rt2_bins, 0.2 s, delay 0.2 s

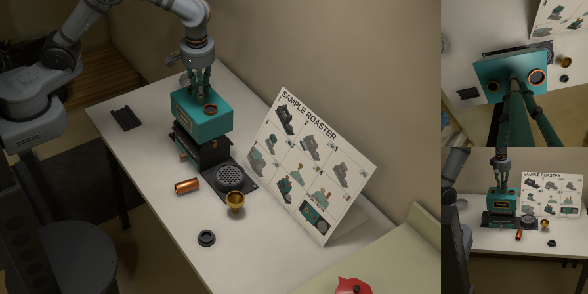R 549 -193 260, 3 -1 -100, 53 -85 2, 25. Base. Camera -123 -1347 1368, 38 59 -71, 84 -54 0

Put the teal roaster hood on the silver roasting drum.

0 128 128 113 128 128 128 252 128 128 128
